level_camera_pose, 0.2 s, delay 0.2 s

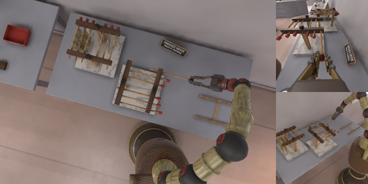R 347 1165 162, -75 62 21, 26 0 96, 17. Base. Camera 1412, 0 100 7, 100 0 0
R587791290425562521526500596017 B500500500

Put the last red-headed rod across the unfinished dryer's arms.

R568791296424562520526500597009
